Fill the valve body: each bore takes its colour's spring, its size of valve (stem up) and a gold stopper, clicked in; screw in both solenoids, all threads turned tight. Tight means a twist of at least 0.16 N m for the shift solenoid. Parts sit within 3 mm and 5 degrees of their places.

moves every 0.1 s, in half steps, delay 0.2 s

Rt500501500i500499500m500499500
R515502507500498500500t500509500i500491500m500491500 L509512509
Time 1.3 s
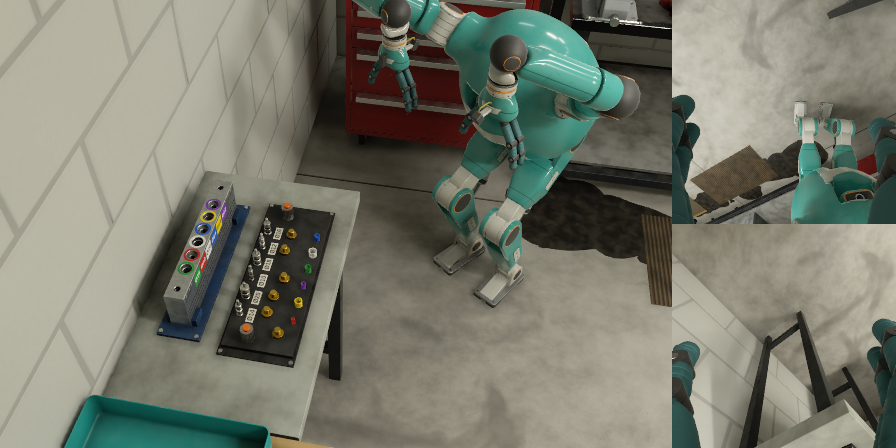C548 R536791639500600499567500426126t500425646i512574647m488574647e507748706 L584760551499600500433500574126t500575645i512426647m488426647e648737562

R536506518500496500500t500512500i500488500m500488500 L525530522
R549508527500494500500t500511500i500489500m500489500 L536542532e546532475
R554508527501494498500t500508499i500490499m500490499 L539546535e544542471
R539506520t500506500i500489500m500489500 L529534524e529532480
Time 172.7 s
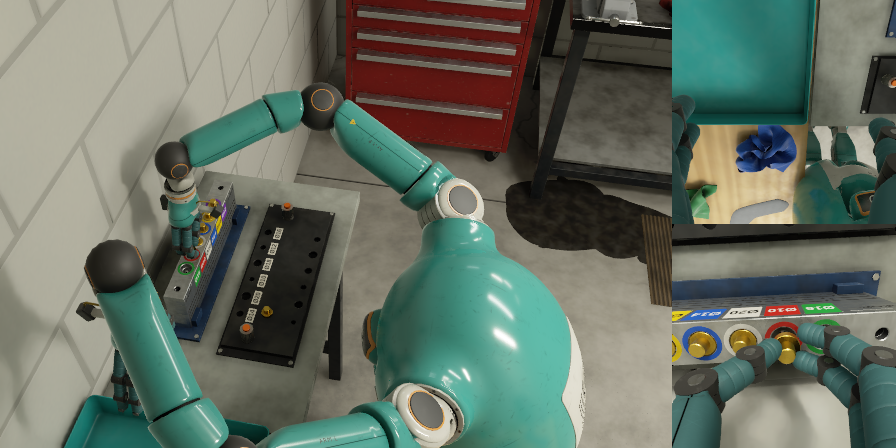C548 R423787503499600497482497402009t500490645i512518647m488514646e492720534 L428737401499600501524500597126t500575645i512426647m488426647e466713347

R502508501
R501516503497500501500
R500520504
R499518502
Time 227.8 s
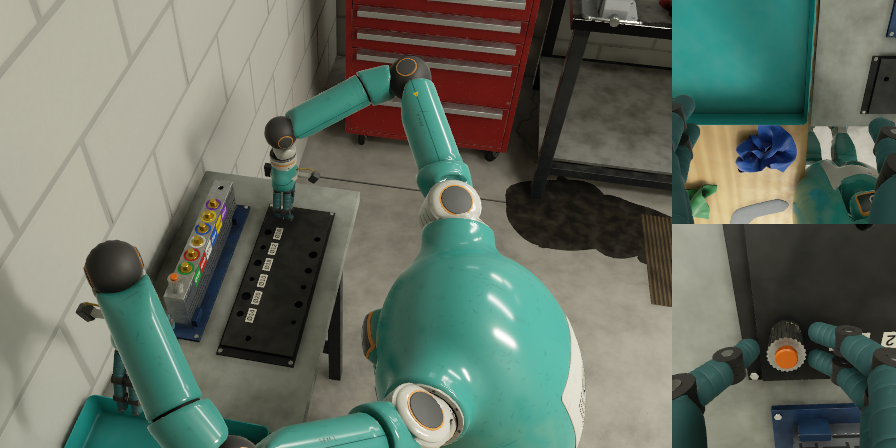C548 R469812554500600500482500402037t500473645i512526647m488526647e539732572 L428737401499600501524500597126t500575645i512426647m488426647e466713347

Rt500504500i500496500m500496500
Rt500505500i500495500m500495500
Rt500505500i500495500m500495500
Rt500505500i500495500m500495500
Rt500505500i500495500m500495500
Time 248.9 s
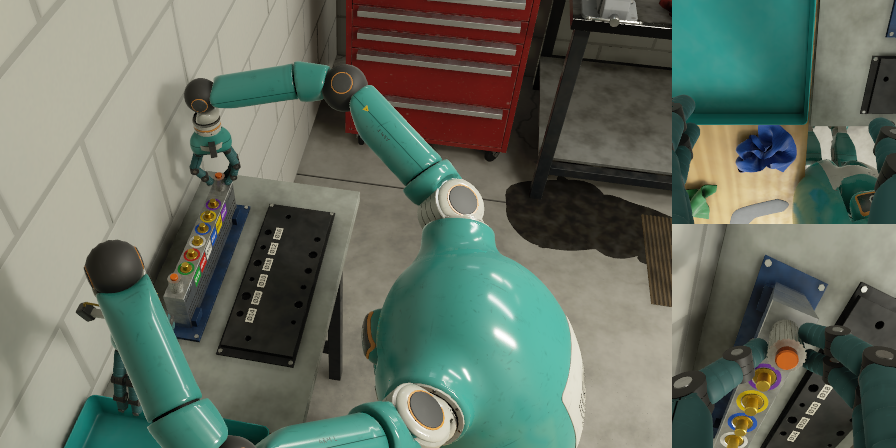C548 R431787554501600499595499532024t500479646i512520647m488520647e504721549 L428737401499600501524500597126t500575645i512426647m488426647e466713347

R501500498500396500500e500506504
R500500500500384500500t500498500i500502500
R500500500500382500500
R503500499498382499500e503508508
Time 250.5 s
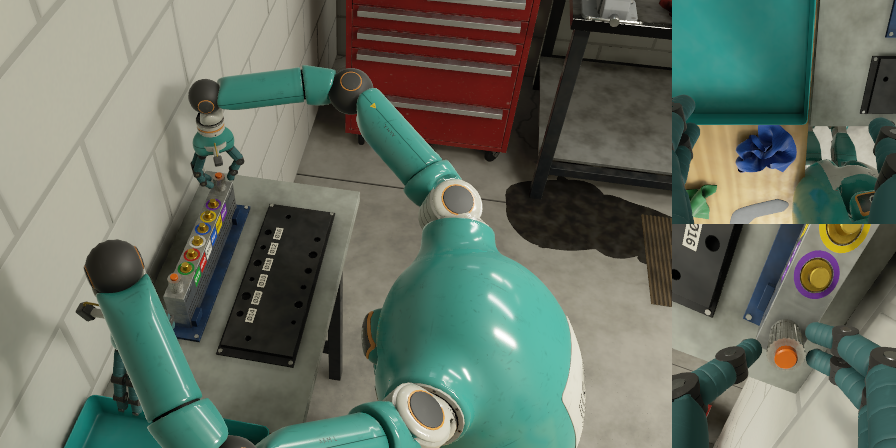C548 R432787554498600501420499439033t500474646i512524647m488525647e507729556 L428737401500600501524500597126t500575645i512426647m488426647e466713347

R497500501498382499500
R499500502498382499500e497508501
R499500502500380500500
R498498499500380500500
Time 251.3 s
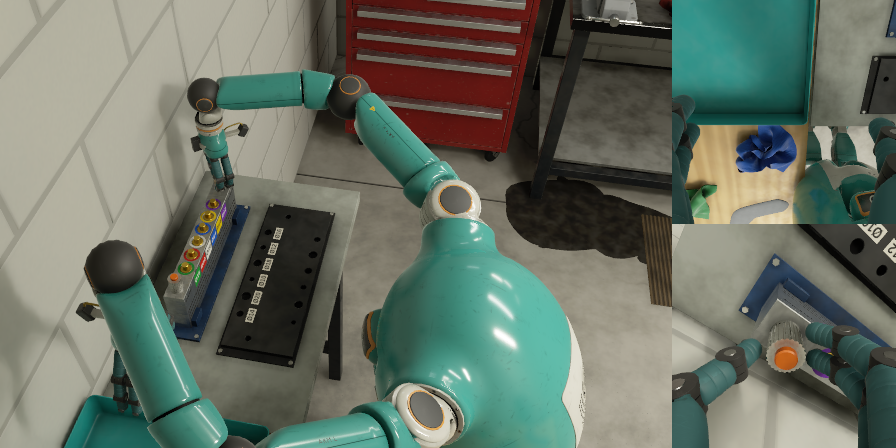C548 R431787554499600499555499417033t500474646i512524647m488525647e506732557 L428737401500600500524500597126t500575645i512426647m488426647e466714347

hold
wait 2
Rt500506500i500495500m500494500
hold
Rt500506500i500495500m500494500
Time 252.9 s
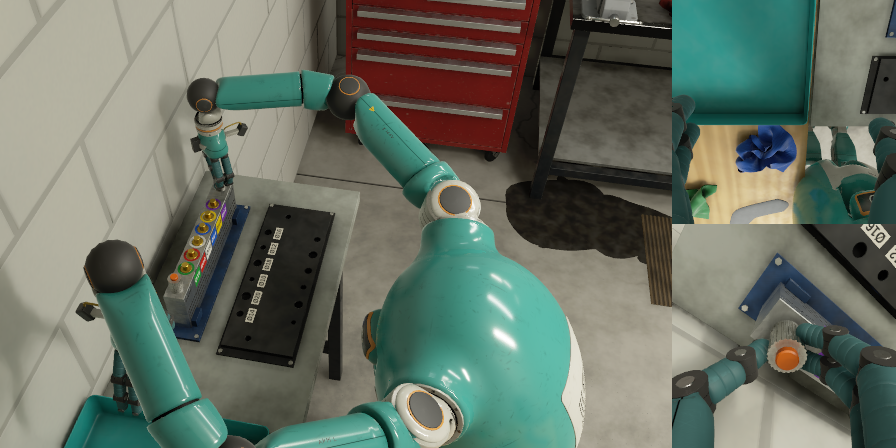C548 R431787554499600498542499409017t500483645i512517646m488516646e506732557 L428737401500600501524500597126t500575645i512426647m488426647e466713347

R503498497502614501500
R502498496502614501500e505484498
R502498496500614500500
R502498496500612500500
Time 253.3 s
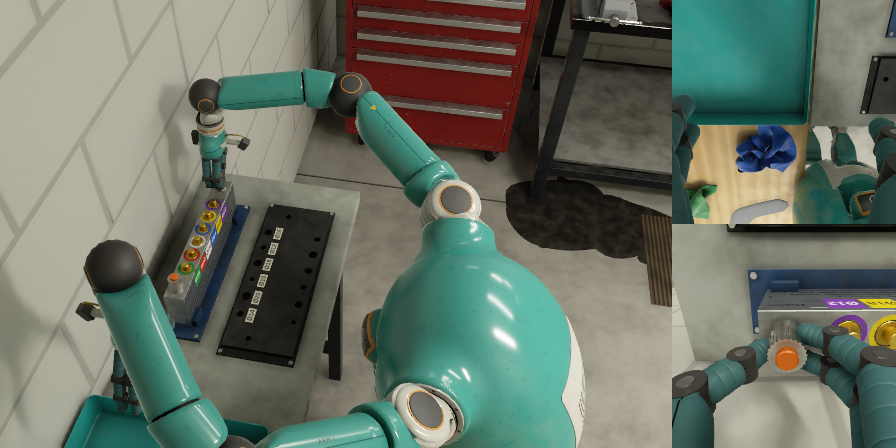C548 R431787554498600499465499406017t500483645i512517646m488516646e508730557 L428737401500600500524500597126t500575645i512426647m488426647e466713347

R502498496503614499500
R500498496503614499500e497486492
R500498496500614500500
R499498497500614500500
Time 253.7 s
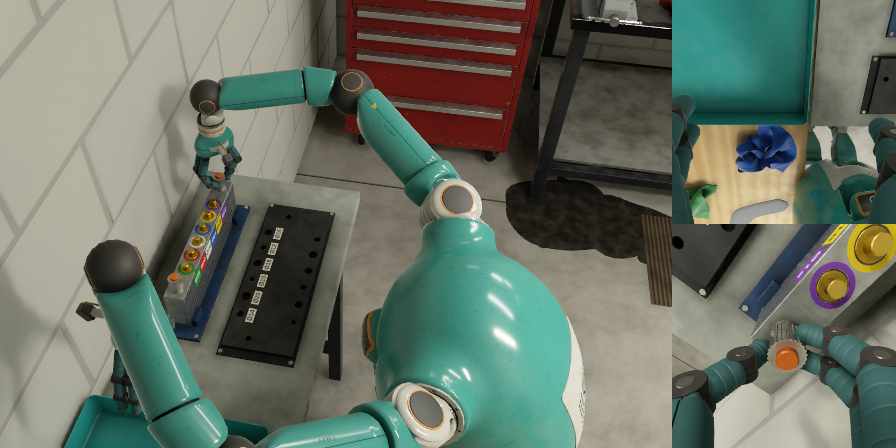C548 R432788554498600501407499464017t500483645i512517646m488516646e508728556 L428737401500600500524500597126t500575645i512426647m488426647e466713347

R499498497501614498500e492488488 Le499502502
R497498497501614498500
R497498497502614501500
R496498498502614501500e493492490
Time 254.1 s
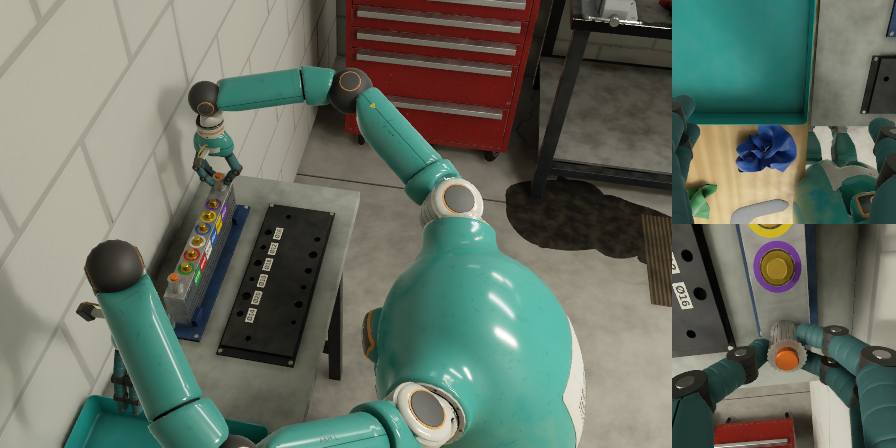C548 R432788554500600502411499546017t500483645i512517646m488516646e506726554 L428737401500600500524500597126t500575645i512426647m488426647e466713347

R496498498500614500500
R496498498500612500500e492490488
R498498499500612500500
R497498501500614500500
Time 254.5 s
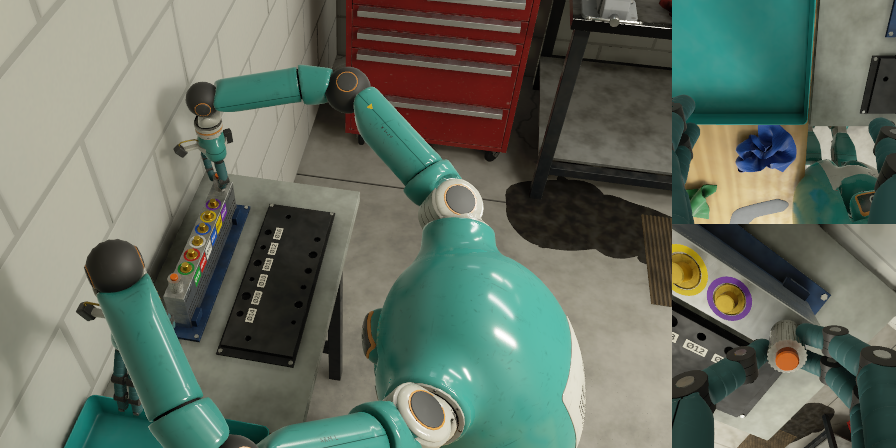C548 R431788553501600501476499597017t500483645i512517646m488516646e505724552 L428737401499600501524500597126t500575645i512426647m488426647e466713347

R497498501500614500500e494490489
R497498501500614500500
R499498502500614500500
R499498502500590500500t500539474i500468483m500467482
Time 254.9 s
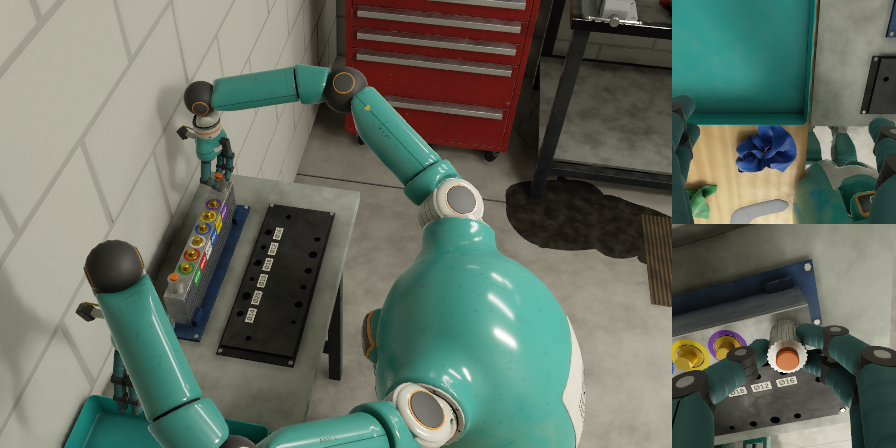C548 R431788554502600500564499577017t500483644i512517646m488517646e504722550 L428737401500600500524500597126t500575645i512426647m488426647e466713347

R499498502500546500500
R502498496500514500500i500470484m500465481
hold
hold
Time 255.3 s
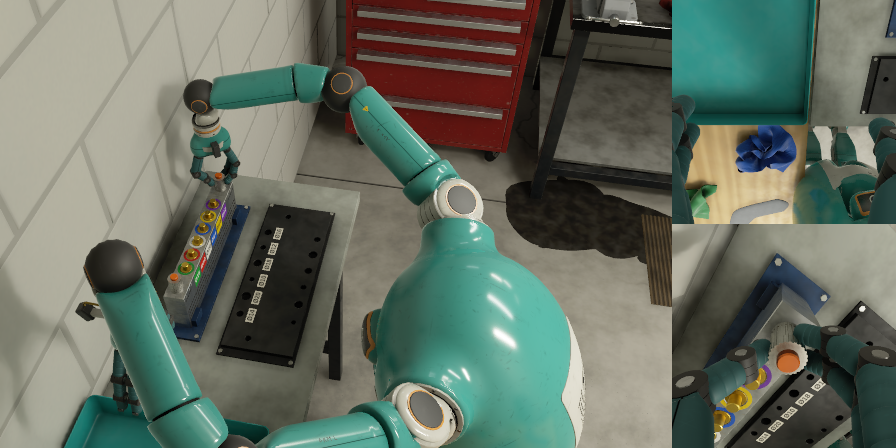C548 R431788554502600499589499546016t500483644i512515646m488518647e504722550 L428737401500600500524500597126t500575645i512426647m488426647e466713347

Rt500521490i500484493m500480492
Rt500500501i500499500m500499500
Rt500499500i500501500m500501500
Rt500498500i500503500m500502500
R502500496t500497499i500503499m500503499
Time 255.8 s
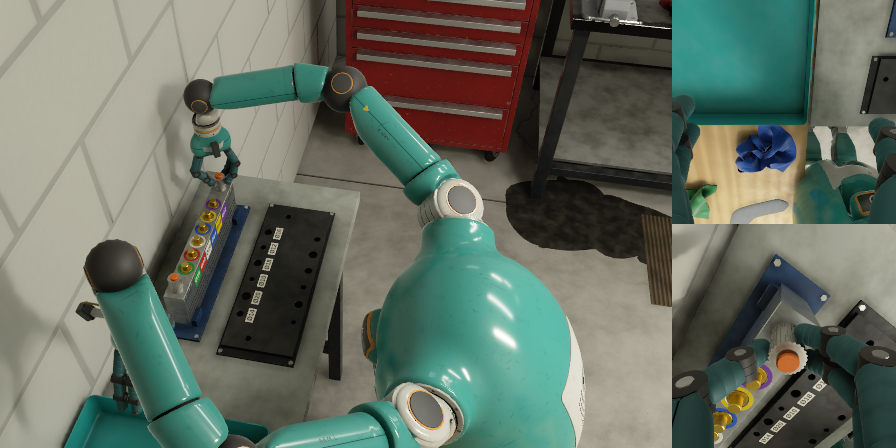C548 R431787554501600499589499545021t500481645i512517646m488520647e504722550 L428737401499600500524500597126t500575645i512426647m488426647e466713347

Rt500492500i500508500m500507500
Rt500483500i500518500m500515500
R502496501t500477501i500528500m500521500
R502472501t500474501i500528500m500525500e499486493
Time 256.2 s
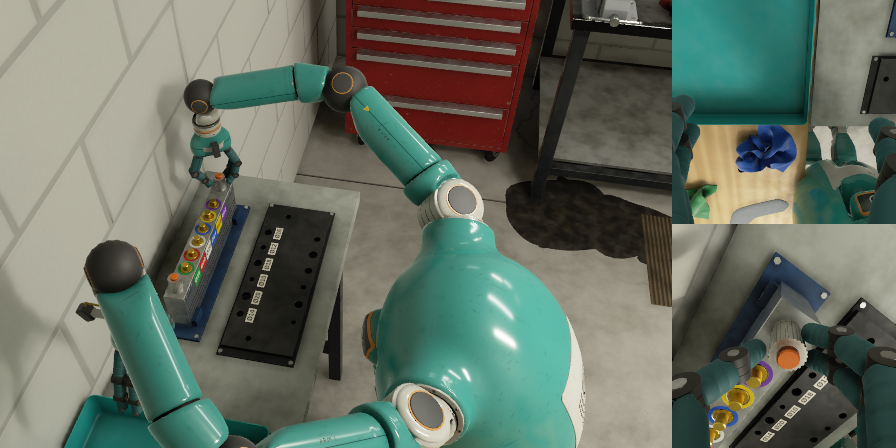C548 R431787554501600499589499545037t500473645i512526646m488527647e504722550 L428737401500600501524500597126t500575645i512426647m488426647e466713347

R500448500500492500500t500473500i500526500m500527500e501478487
R499450497500454500500t500473500i500525500m500528500e500486491
R502466495501414498500t500477499i500520500m500522499e502494496
R508468486501396498500i500513499m500514499e508492501
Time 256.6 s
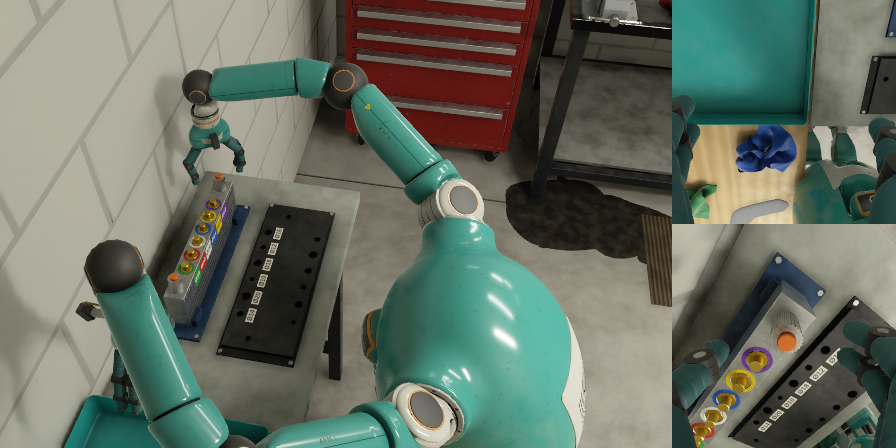C548 R431779553501600499582499557103t500440646i512560647m488559648e505719549 L428737401499600501524500597126t500575645i512426647m488426647e466713347

R515460476498392499500e517486506
R524456467498390499500t500499500i500502500e521480507
R527454460498390499500
R530460454498392499500
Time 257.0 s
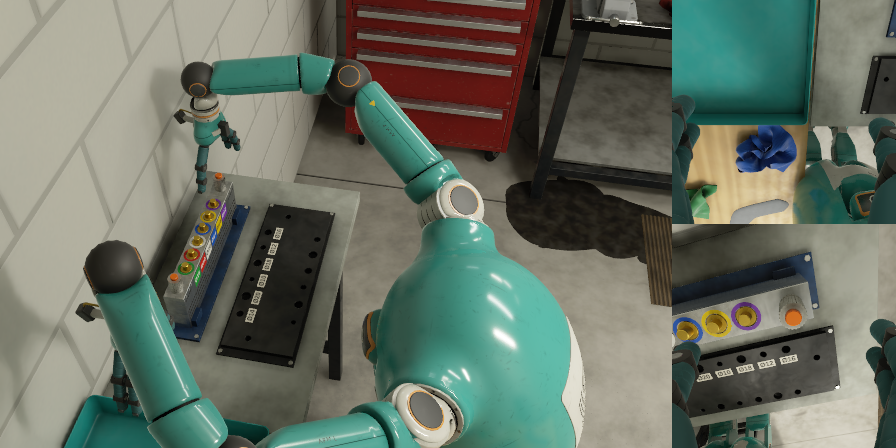C548 R434771549502600501517499599126t500426645i512573646m488573647e508716549 L428737401499600501524500597126t500575645i512426647m488426647e466713347

R531462455498392499500
R532464453498392499500e524482506
R533466451499392497500
R532466449499392497500
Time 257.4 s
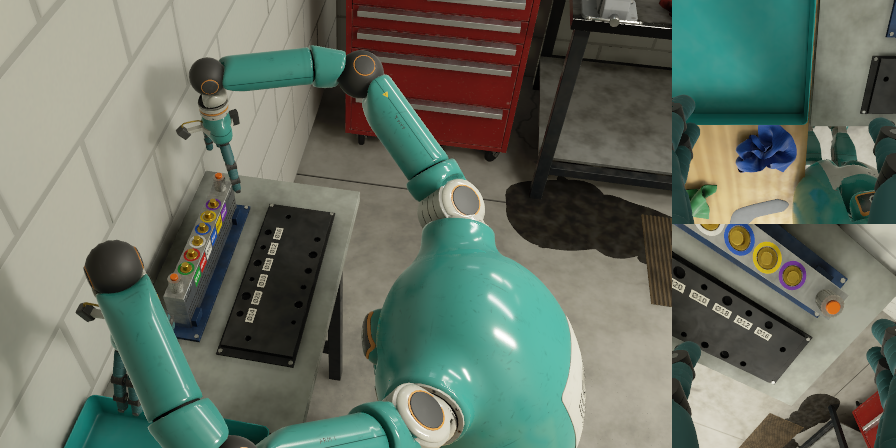C548 R442762537501600502432499573126t500426646i512573647m488573647e513713552 L428737401500600500524500597126t500575645i512426647m488426647e466713347

R531470450498392499500
R534472449498392499500e515492505
R534472449499392497500e513492501
R535474448497392497500e508494501
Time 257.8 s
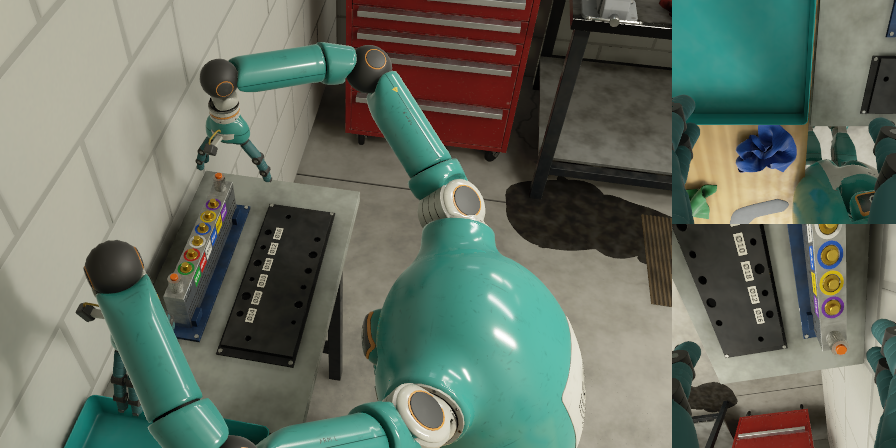C548 R448756528499600503401499512126t500426646i512573647m488573647e517711553 L428737401500600501524500597126t500575645i512426647m488426647e466713347

R535478448497392497500e505498502
R533484451496392498500e504498502
R529494456499392497500
R521500468498392499500
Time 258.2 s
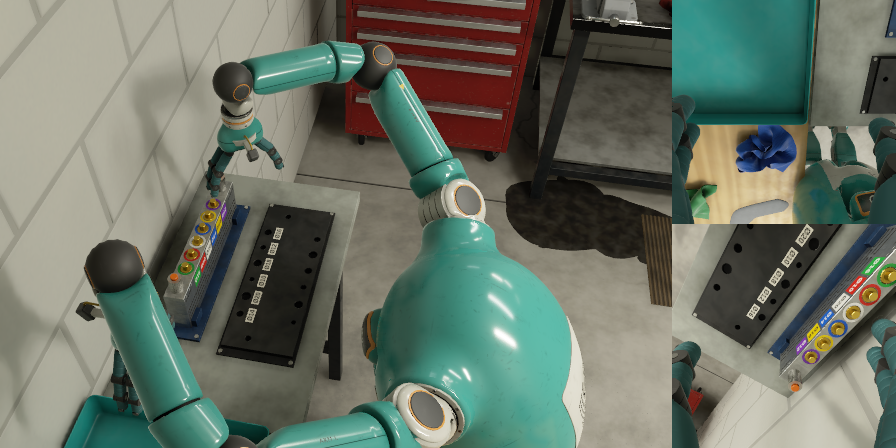C548 R456751517499600501423500436126t500426646i512573647m488573647e518710553 L428737401500600501524500597126t500575645i512426647m488426647e466713347

R512508479496400498500
R506508492499438497500
R501504498501476498500
R500500500e503496499
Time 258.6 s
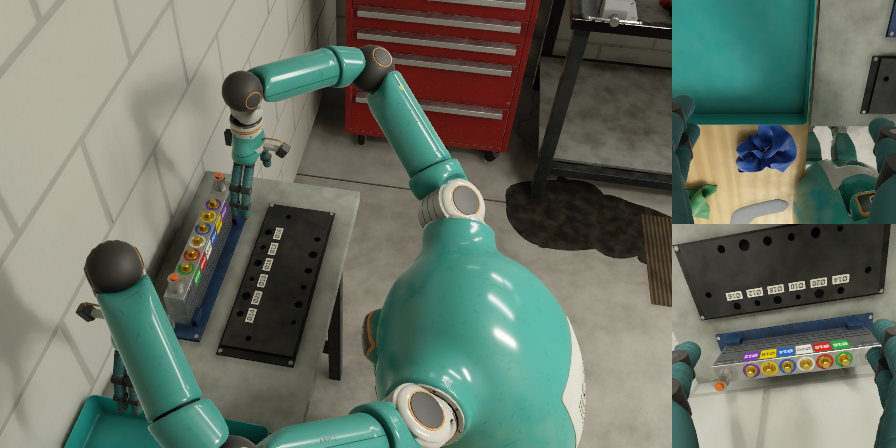C548 R459752512500600500480500402126t500426646i512573647m488573647e517713555 L428737401500600501524500597126t500575645i512426647m488426647e466713347

Re504496500
hold
hold
hold
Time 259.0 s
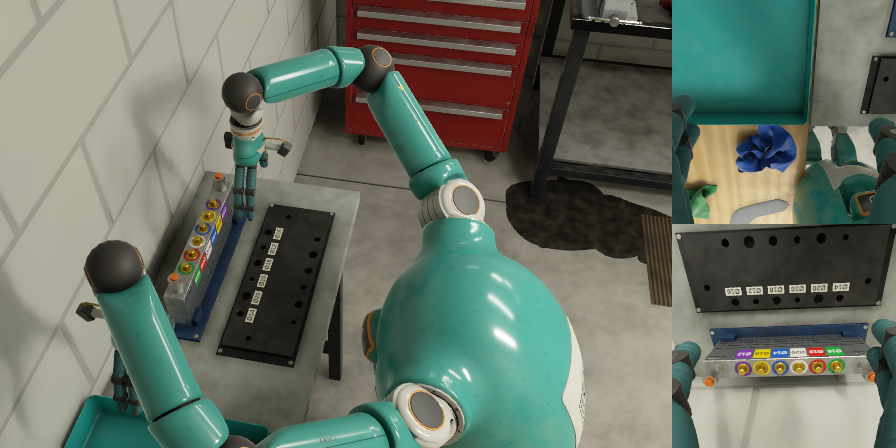C548 R459752512500600501482501402126t500426646i512573647m488573647e517713554 L428737401500600501524500597126t500575645i512426647m488426647e466713347

hold
hold
hold
hold
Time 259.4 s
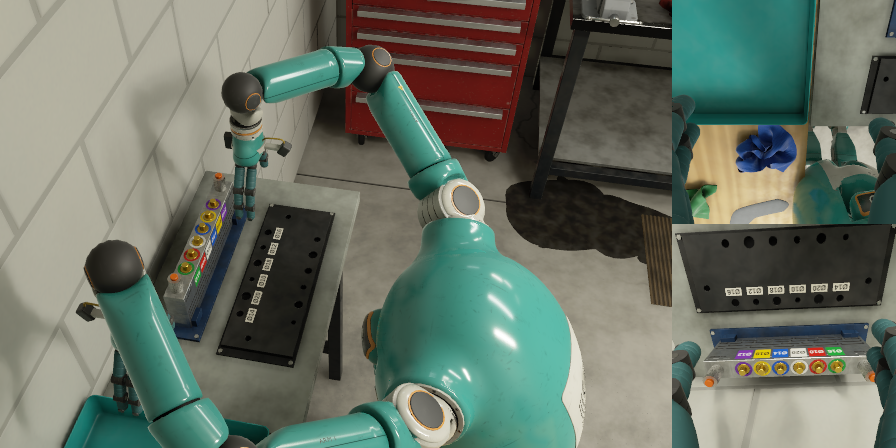C548 R459752512500600501482501402126t500426646i512573647m488573647e517713554 L428737401499600501524500597126t500575645i512426647m488426647e466713347

hold
hold
hold
hold
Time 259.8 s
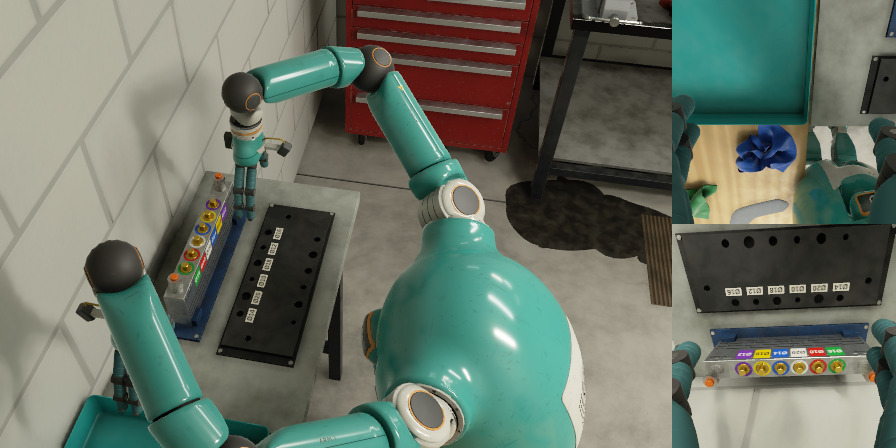C548 R459752512500600501482501402126t500426646i512573647m488573647e517713554 L428737401499600501524500597126t500575645i512426647m488426647e466713347

done
